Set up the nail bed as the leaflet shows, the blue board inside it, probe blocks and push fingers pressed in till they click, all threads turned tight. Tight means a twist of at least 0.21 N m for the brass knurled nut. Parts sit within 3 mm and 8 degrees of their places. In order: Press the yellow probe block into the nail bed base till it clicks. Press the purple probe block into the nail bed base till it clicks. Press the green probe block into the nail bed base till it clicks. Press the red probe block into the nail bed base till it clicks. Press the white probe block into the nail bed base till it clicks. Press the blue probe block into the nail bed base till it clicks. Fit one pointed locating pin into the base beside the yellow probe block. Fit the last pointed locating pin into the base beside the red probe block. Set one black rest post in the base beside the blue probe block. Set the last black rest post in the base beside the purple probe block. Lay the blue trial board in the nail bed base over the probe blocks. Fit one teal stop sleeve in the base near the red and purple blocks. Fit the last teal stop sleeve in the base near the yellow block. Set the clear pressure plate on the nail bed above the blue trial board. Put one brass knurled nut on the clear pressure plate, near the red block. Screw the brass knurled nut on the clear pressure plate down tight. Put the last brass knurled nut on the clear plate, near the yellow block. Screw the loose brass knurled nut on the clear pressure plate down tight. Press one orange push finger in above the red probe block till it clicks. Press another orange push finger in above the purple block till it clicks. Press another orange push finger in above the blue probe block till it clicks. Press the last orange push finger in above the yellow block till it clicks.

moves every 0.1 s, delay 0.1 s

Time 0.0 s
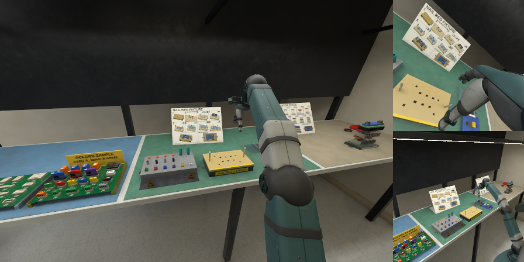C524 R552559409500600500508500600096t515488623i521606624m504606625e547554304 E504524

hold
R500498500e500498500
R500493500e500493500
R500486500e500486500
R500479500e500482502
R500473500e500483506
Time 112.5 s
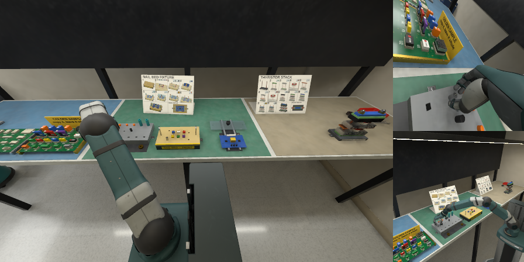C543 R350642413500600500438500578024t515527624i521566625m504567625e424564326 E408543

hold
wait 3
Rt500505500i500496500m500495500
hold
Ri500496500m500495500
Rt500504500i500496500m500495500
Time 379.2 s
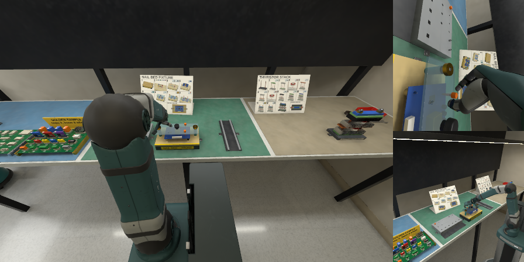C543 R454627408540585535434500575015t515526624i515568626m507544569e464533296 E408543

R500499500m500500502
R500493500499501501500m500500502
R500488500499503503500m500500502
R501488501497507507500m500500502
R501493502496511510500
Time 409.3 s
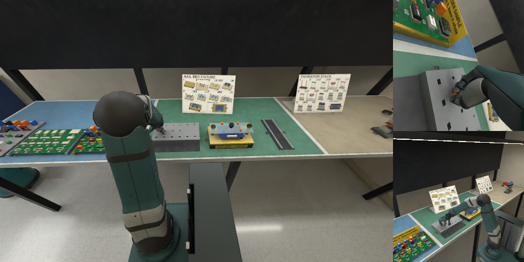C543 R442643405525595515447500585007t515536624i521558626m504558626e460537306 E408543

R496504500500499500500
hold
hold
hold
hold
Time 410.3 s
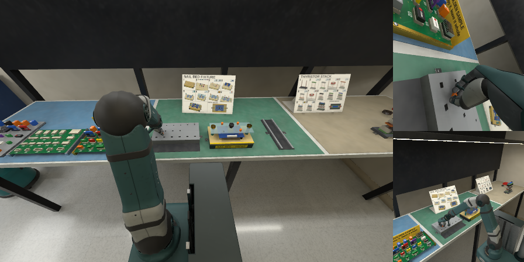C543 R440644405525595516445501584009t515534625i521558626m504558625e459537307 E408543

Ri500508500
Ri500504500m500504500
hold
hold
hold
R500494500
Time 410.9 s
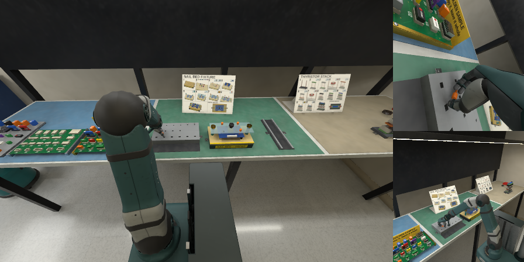C543 R440644405525595516445501584026t515526625i521567625m504567625e459537307 E408543

R500484500
R500477500499503502500
R501476500498508506500
R501478501497513509500
R502483501496515510500
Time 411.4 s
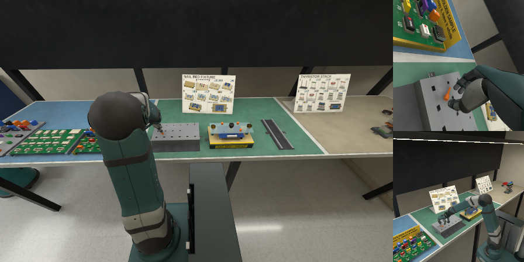C543 R440635405521597512452499588026t515526625i521567625m504567625e460536303 E408543

R502485502496515510500
R502487501496514510500
R501488501497513509500
R501490501497512508500
R501492500498509506500
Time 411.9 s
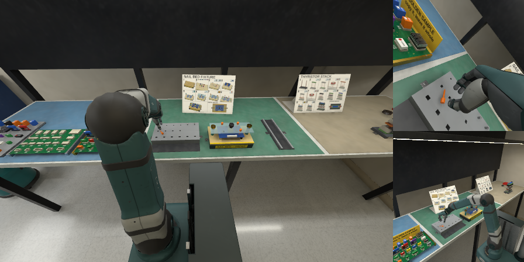C543 R440628405506600503475499597026t515526625i521567625m504567625e461534300 E408543

R501495500498506504500
R501497500499504502500
hold
hold
R500499500500500500500
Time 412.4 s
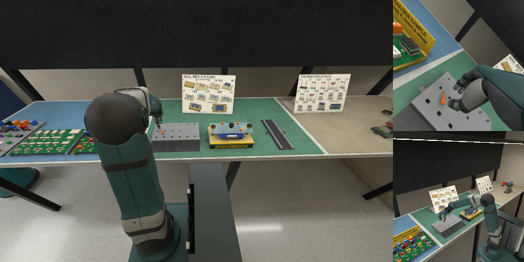C543 R441626405500600500484500599026t515526625i521567625m504567625e462534299 E408543

hold
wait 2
Rt500499500i500502500m500499500
Rt500491501i499511502m500493496
Rt500478502i497525502m501481478
Rt500471500i495531499m501480462
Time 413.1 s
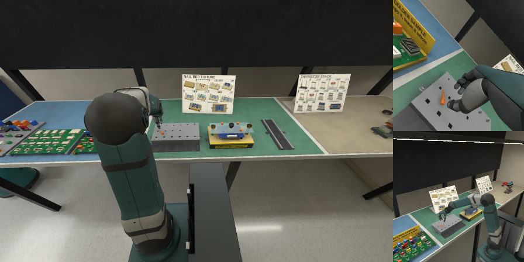C543 R440626405500600500484500599032t515521625i521575627m504562622e462534299 E408543

Rt500471497i495525496m501488460
Ri498514496m501495477
Ri498506498m501498488
Rm500499494
Rm500500496
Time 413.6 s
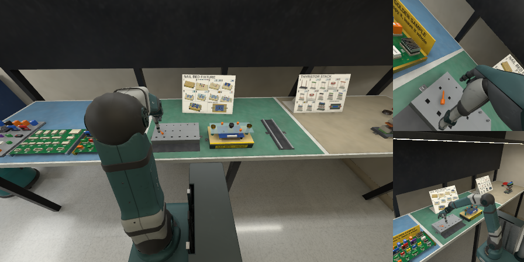C543 R440626405500600500484500599071t515489623i516606624m506543577e462534299 E408543

hold
B504500500
B515500500
B530500500
B544500500
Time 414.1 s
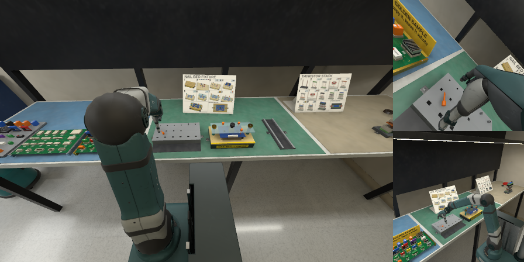C543 R440626405500600500484500599071t515488623i515606624m506544574e462534299 E408543

B555500500
B559500500
B559500500
B552500500
B542500501
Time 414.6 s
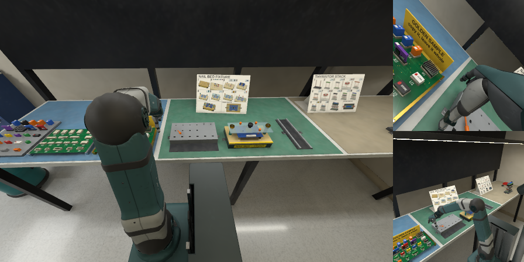C543 R441626405500600500484500599071t515488623i515606624m506544574e465534299 E408543

B527500501
R502500500 B512500500
hold
hold
hold
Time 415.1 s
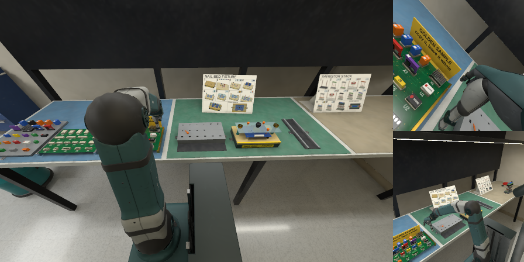C543 R441626405500600500484500599071t515488623i515606624m506544574e461534299 E408543

hold
hold
R501500500t500501500i500499500
R503500500501503501500t500511501i500489501
R507500500501506503500t500516501i500488501
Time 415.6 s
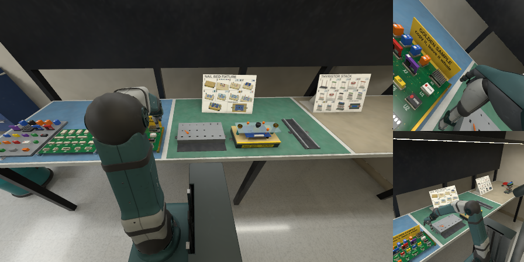C543 R441626405500600500484500599069t515489623i515604624m506544574e462534299 E408543

R512500500502509505500t500514501i500485501
R515500500502511506500t500512500i500486500
R517500500503513508500t500513500i500487500
R518500500504514508500t500513500i500488500
R519500499504514508500t500511500i500488500
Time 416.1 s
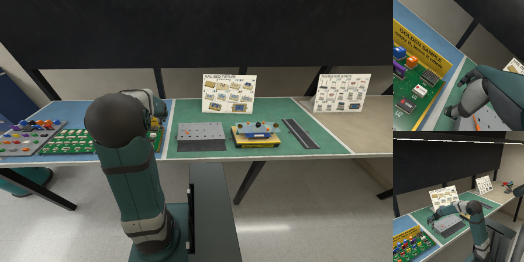C543 R447626405489599505503495600035t515512625i515581625m506544574e463533297 E408543

R519501499503514508500t500509500i500489500
R519501500503514509500t500508500i500495500
R520501500504514509500t500503500i500496500
R520501500505513508500t500503500
R520501499504513508500t500503499i500495499m500500499
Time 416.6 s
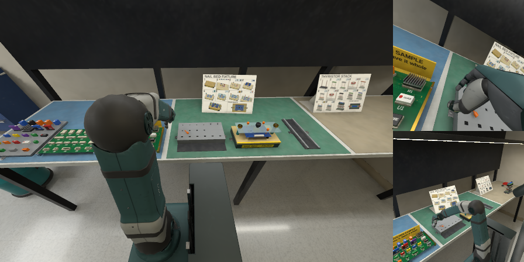C543 R456626406476596516528491595018t515524625i515569625m506543574e465533294 E408543

R520502499504513509500t500501500i499500500m500500501
R520502499505513509500t500504499i500497499m500500499
R520503499505513509500t500499500i500501500m500500501
R520502499505513509500t500500501
R520503499505513510500t500499501
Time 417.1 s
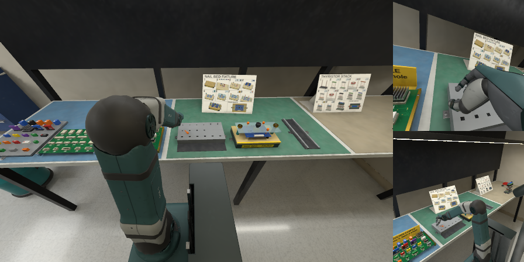C543 R465627406466589530551490585014t515526624i515567625m506543574e467532293 E408543

R520503499505513510500
R519504499505512510500
R520505500506512509500
R520507499506512510500
R520507499506512510500
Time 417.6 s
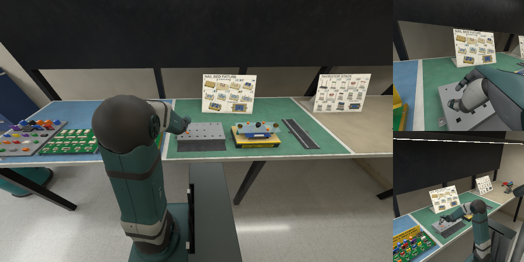C543 R474629406460579547570493571015t515526625i515568625m506543575e469532294 E408543

R519509499506511509500
R518510499505510509500
R515514499504508508500
R511516499504506506500
R507516500
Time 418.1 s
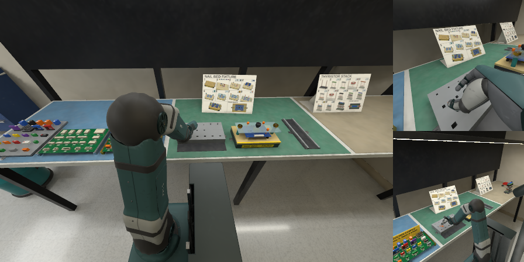C543 R482634406458567561582500557015t515526625i515568625m506543575e471534299 E408543

R503513500501501501500
R501508500
hold
hold
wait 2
R500508499500500500500
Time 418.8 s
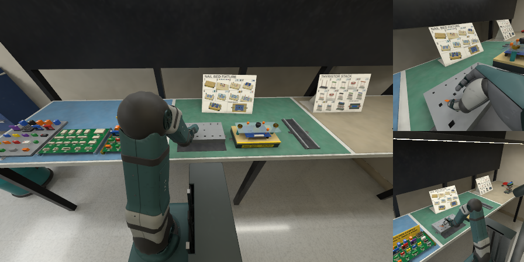C543 R484638406458566563583500555015t515526625i515568625m506543575e472536304 E408543

R501516499
R501518499
R500515499
R500508499
hold
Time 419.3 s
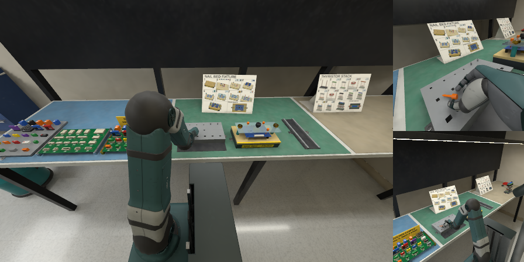C543 R484645406458566563583500555015t515526625i515568625m506543575e474538309 E408543

Rt500500499
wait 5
R499499501
hold
hold
hold
Rt500504500i500497500
hold
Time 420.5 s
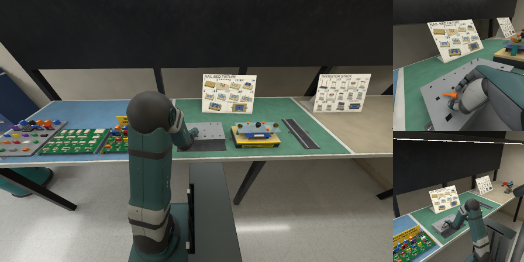C543 R484645406458566563583500555015t515526624i515568625m506543575e474538309 E408543

R500501500i500497500
Rt500503500i500497500
Rt500503500i500497500
Ri500497500
Rt500503500i500497500
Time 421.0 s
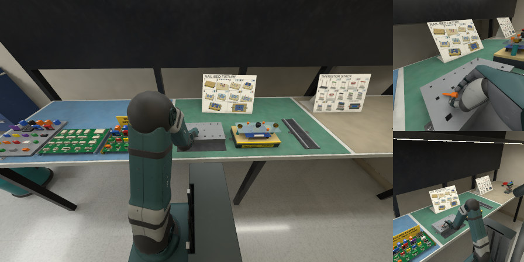C543 R484645406458566563583500555007t516531624i516563625m506543575e474539310 E408543

Rt500503500i500496500
Rt499503500
Rt499503500i500496500
Rt500501500i500499500
Rt501504498i501495498m500500498
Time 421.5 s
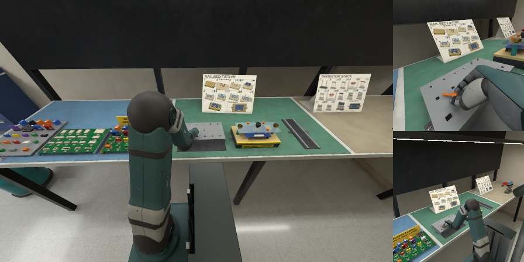C543 R484645406458566563583500555002t515534624i516560626m506543575e474539310 E408543

Rt501507498i501493498m500500497
Rm500500497
Rt501508498i501493498m500500497
Rm500500497
Rt501508498i501492498m500500497
Rm500500497
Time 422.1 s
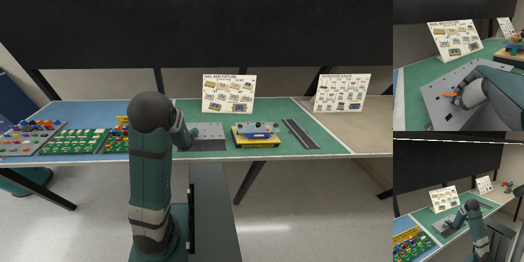C543 R484645406458566563583500555001t515535624i516558625m506544570e474539310 E408543

Ri501492497m500500497
Rt501509497m500500497
hold
R500494500m500500497
R500484500
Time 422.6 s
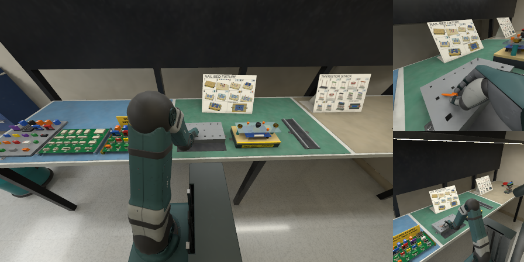C543 R484645406458566563583500555001t515535624i516558625m506544566e474539310 E408543

R498475499499498497500
R496472497497494491500t501508498m500501498
R495474497496491487500
R494479497495489486500
R494484497495489485500
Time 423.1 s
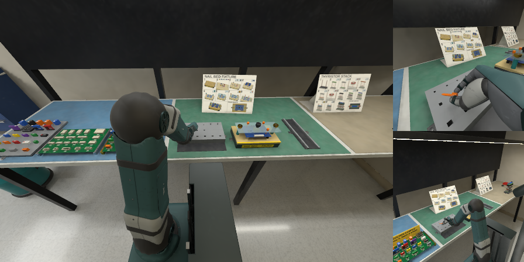C543 R483634405461572558579493562002t515535624i516558625m506545563e471534299 E408543

R494486496496488485500
R493487496496488486500
R493488497496488486500
R493489497496488486500
R493490497496488486500
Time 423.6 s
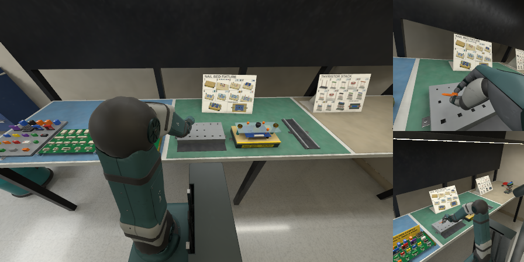C543 R480628403471585544561480577002t515535624i516558625m506545562e469532291 E408543

R493489496496488486500
R493490496496487486500
R493491497496487486500
R493492497496487486500
R493492496496487487500
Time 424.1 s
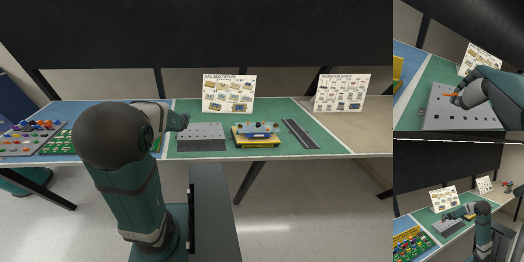C543 R477623400486593533537474589002t515535624i516558625m506545562e468531285 E408543

R493491496496487487500
R493491496497487487500
R493492496497487487500
R492493496497487487500
R493493496497486487500
